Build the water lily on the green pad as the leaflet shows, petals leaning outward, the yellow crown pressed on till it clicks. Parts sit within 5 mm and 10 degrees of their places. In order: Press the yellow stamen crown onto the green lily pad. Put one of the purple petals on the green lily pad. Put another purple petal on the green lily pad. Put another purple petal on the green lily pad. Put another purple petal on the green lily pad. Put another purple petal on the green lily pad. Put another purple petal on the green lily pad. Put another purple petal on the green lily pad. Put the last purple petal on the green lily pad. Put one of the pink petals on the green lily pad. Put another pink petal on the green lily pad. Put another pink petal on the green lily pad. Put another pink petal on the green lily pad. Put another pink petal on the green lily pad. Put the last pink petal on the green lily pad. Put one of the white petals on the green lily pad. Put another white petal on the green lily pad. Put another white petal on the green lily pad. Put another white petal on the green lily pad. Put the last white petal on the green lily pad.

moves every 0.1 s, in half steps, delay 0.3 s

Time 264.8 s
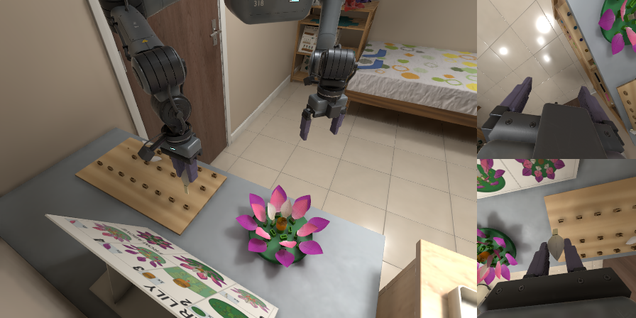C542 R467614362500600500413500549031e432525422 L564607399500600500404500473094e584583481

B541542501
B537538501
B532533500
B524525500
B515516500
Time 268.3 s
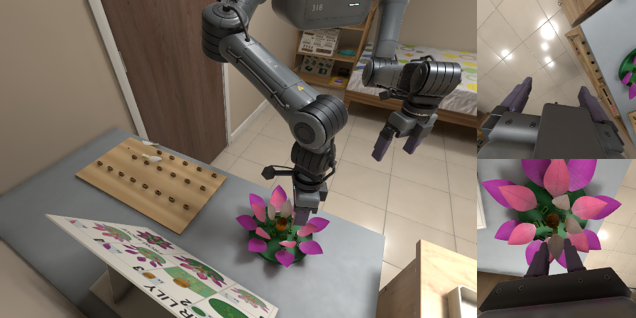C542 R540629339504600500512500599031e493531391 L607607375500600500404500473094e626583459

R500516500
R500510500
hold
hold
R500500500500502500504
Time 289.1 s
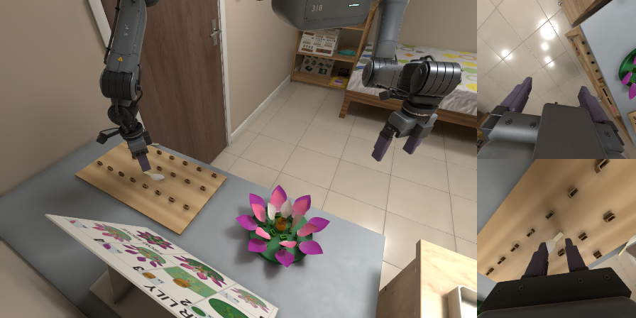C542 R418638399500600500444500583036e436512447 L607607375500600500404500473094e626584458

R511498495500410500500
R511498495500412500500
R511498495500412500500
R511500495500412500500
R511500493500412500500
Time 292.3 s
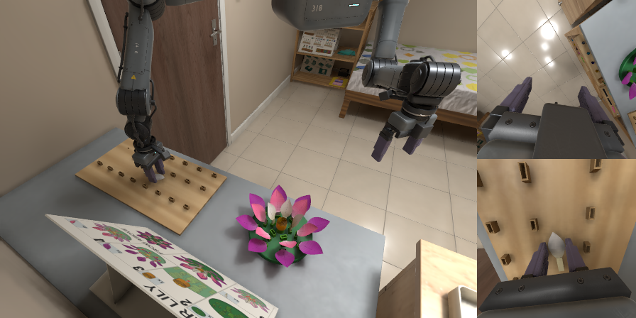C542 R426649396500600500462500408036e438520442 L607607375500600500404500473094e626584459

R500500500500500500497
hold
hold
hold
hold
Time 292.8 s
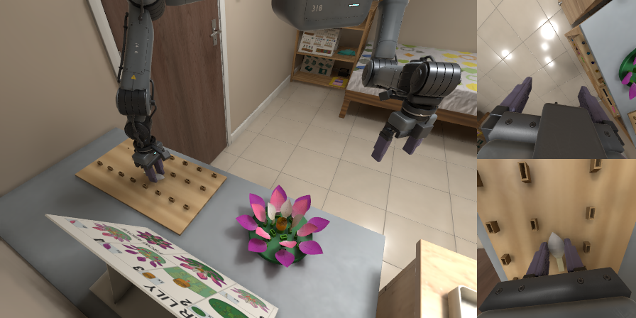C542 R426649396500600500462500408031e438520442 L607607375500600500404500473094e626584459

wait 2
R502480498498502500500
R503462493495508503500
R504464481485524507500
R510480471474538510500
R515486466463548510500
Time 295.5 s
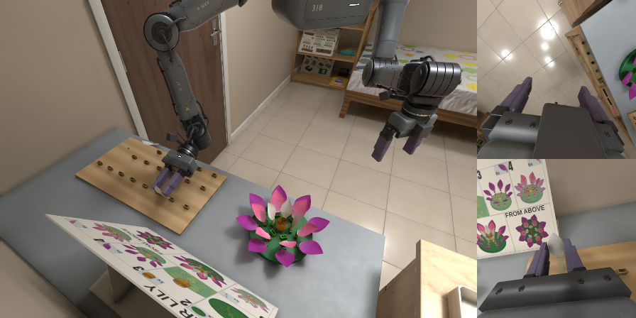C542 R442630362454528416413502549031e445543439 L607607375500600500404500473094e626583459

hold
hold
R500506500
R502514502500498500500
R502516502
R500514502
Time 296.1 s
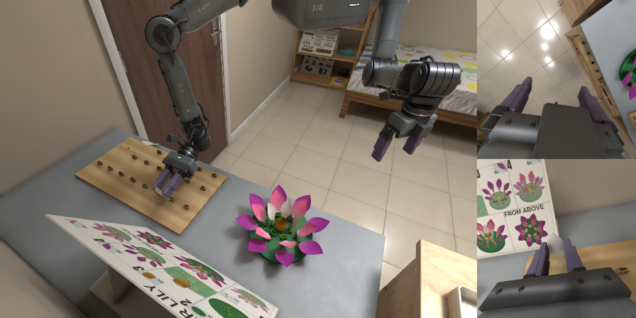C542 R441631362454528416413502549031e446544439 L607607375500600500404500473094e626583459

R500508502
R503502503
R504498509
R505496513
R507496513
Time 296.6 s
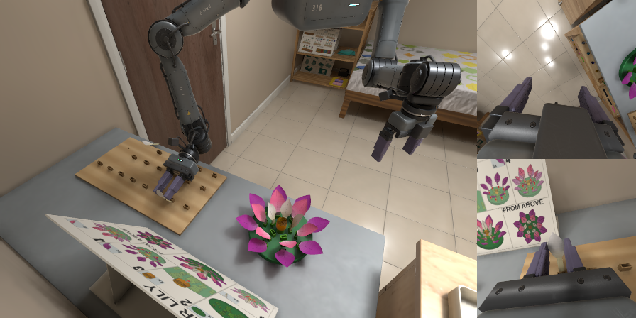C542 R442634362454528415412502548031e447547439 L607607375500600500404500473094e626583459

R509496512
R509498512
R507500515
R507500515
R507500513
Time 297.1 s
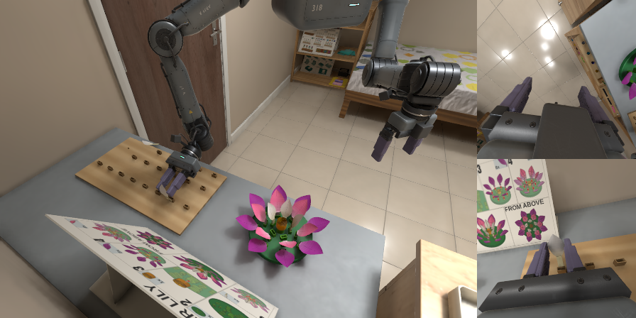C542 R443633365454528416412502548031e446547440 L607607375500600500404500473094e626583459

R504500507
hold
R500496498
R499490496
R500484498
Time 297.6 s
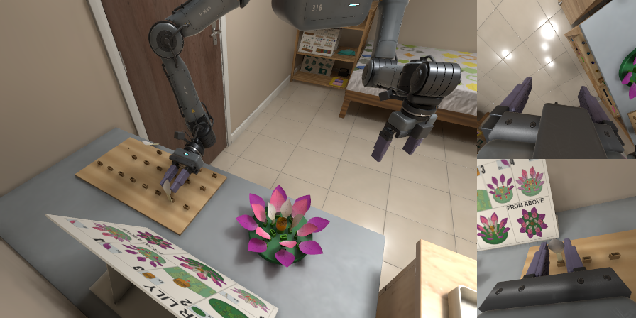C542 R445633369454528415412502548031e447547440 L607607375500600500404500473094e626583459

R500484500
R503488505497500503500
R504492509495500503500
R507498511495500503500
R504498507495500503500
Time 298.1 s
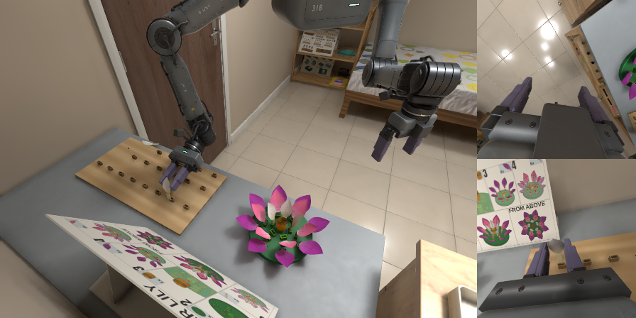C542 R445631369454528416412502548031e446545440 L607607375500600500404500473094e626583459

R503500503
Re500508508
hold
R500500502
hold
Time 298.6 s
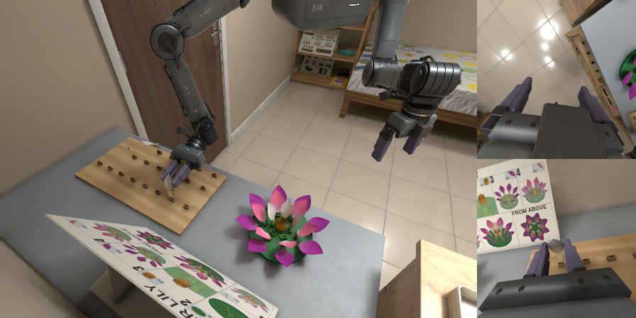C542 R446629371454523414412502548031e447548441 L607607375500600500404500473094e626583459

hold
R502506502498502500500
R503512503497502503500e509526514
R502516502497502503500e508528519
R498518502e507520513
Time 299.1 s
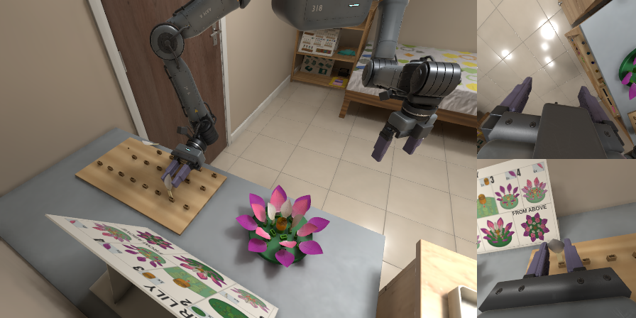C542 R446629371453523414412502548031e447549442 L607607375500600500404500473094e626584458

R500518500e506516509
R500516500e506512507
R500510500e503508505
hold
hold
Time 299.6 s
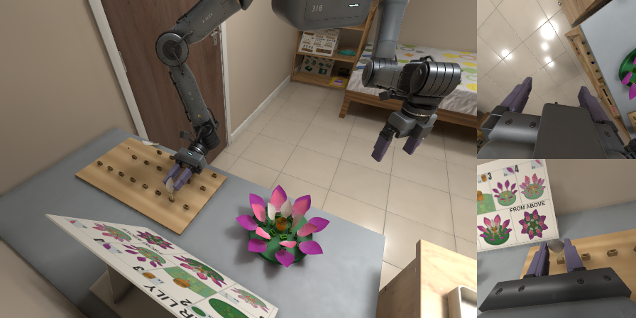C542 R446634371452520415413501549031e449555445 L607607375500600500404500473094e626584458

hold
hold
R500500500500500500515
hold
hold
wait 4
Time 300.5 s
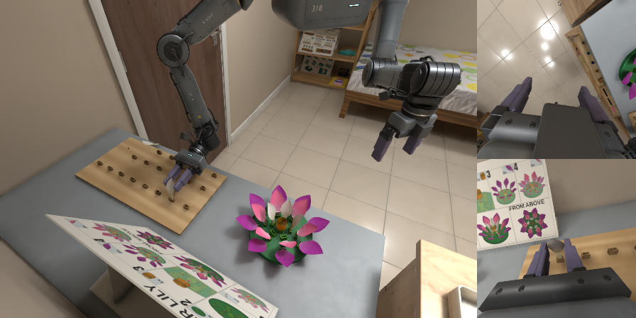C542 R446635371452521415413501549031e449556446 L607607375500600500404500473094e626584458

hold
R500502500509500494500
R500504498520500489500
R500502498531500483500
R500504500538500477500
R500504502540500477500
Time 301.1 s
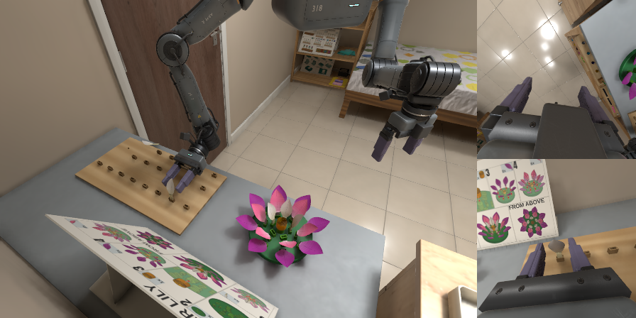C542 R447635371453524415413502549046e448554446 L607607376500600500404500473094e626584458

R503504503540498477500
R505504503540498477500
R503502505542500476500
R501502506542500476500
R501500504546500475500
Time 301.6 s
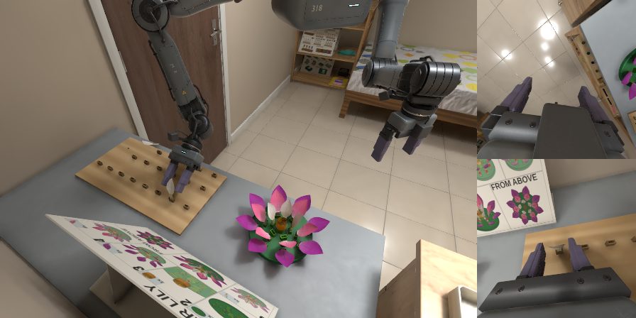C542 R447636371460558428413501549046e439529444 L607607375500600500404500473094e626584458

R501500504551500472500
R498498502551500470500
R501496504549500473497
R503496503544500476500
R504498499536500480500
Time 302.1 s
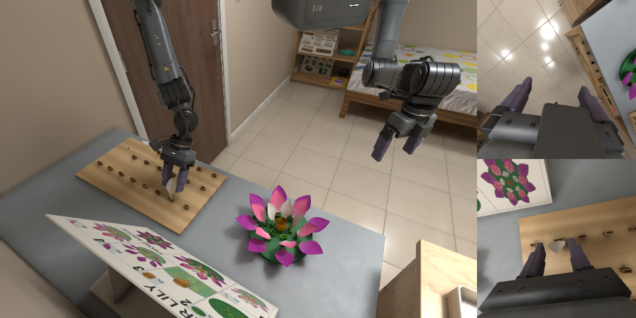C542 R447636372477588459413500549046e437516443 L607607376500600500404500473094e626584458

R502500500527500484497
R502500500518500490500
R502500502511500493500
R502500500507500496500
hold
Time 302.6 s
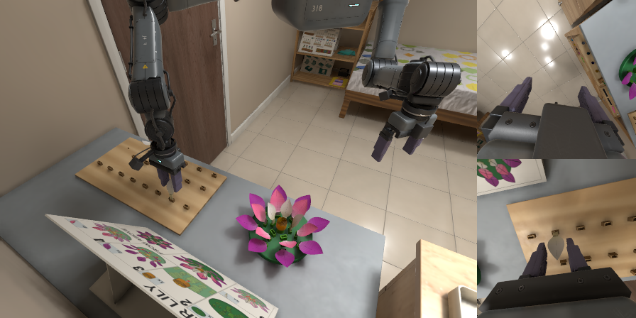C542 R447635373497600494413500549040e440524437 L607607375500600500404500473094e626584458

hold
hold
R500500500500500500497
R500500500500500500496
hold
hold
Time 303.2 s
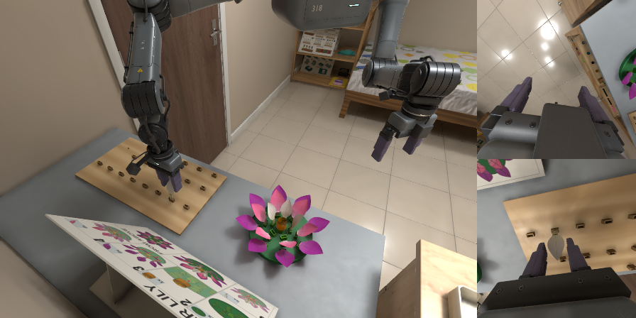C542 R447635373500600500413500549040e442527435 L607607375500600500404500473094e626584458

R500500500500500500497
hold
R500500500500500500497
hold
hold
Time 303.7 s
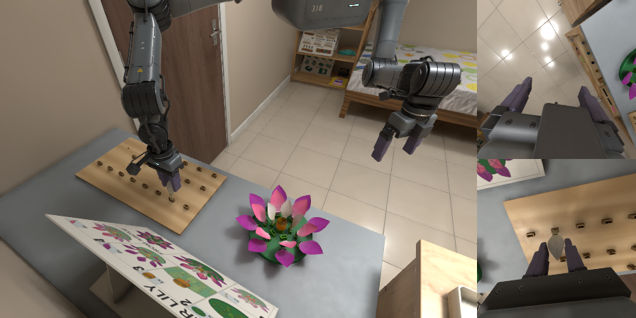C542 R447635373500600500413500549033e442527435 L607607375500600500404500473094e626584458

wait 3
R500480500
R502454500500502500500
R509428494500510500500
R524414487500520498500
R551422472500542498500
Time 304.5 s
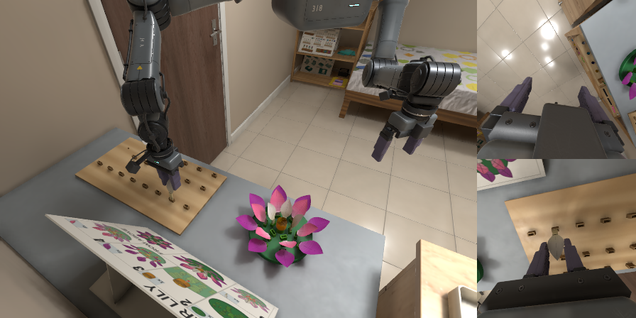C542 R448632373500600500413500549031e442526435 L607607376500600500404500473094e626584458

R579444460500566500500
R597472450500578500500
R601492447502584498500e539544438
R601500449502586498500e546528430
R601498447500586500500e550516430
